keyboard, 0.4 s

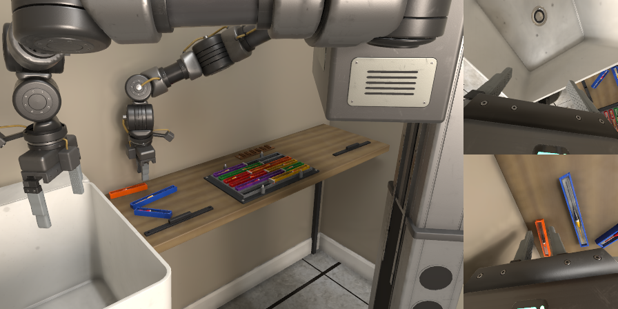R -292 537 1079, -12 97 22, 50 25 -83, 31. L -330 372 623, 0 100 0, 13 0 99, 110. Base. Camera 597, -1 41 91, 100 2 0

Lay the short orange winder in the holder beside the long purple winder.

R> a19 f14 s4 i1 e1 j1
